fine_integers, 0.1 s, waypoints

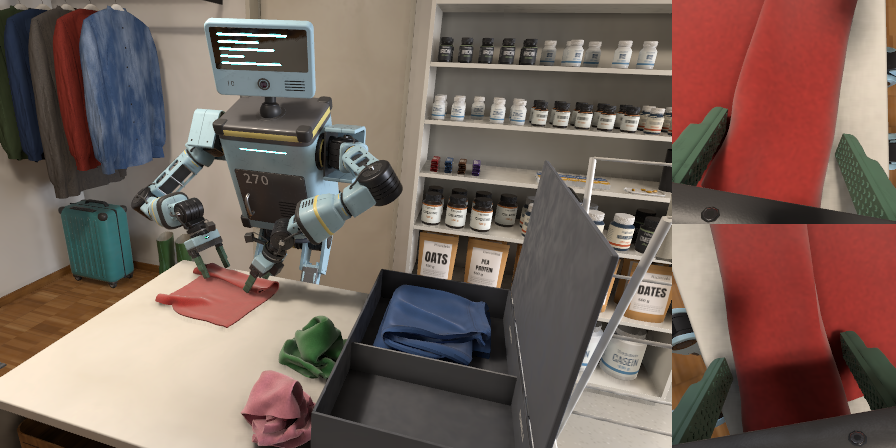R 346 -79 822, 10 48 -87, 98 -18 1, 83. L 373 81 821, -9 -49 -87, -99 16 1, 83. Base. Camera 1453 667 1467, -90 -28 -35, -31 95 4
34590,-7876,82245,-21205,-17720,-5696,8307,37307,8075,82126,17552,-20574,4506,8303,0,0,0

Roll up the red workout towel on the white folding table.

34038,-7750,82130,-21205,-17709,-5701,7180,36680,8180,82111,17557,-20632,4589,7232,5,-11,0
